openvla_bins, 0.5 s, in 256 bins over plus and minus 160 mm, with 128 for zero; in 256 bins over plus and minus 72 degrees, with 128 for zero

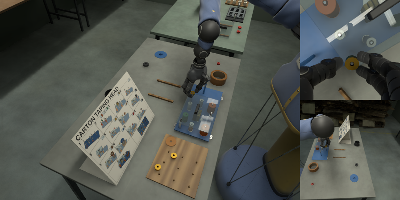R 238 -47 1153, 0 69 73, -87 35 -34, 25, tips 0 -24 176, 15 22 178, -15 23 178. Base. Camera 903, 0 -69 -73

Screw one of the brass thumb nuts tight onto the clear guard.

126 127 129 128 66 63 51 128 128 128 128 128 128 128 128 128 128 128 128
